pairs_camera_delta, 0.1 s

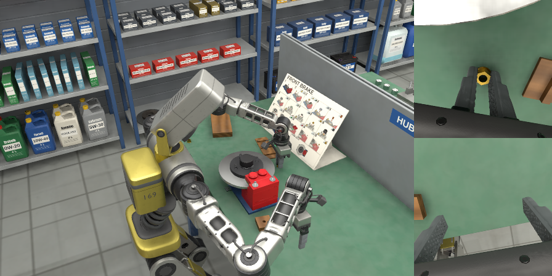R 283 314 1292, 5 82 57, 38 52 -77, 100. L 326 117 1764, 5 81 58, -22 -56 80, 16. Base. Camera 1149, -5 -81 -58

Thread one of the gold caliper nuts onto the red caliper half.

R: position x=+0 y=+0 z=+0 | L: position x=-5 y=-22 z=-32 rotation rx=-0.2 ry=-3.9 rz=-2.9 grip=-16 | base forward=+0 left=+0 turn_left=+0.0
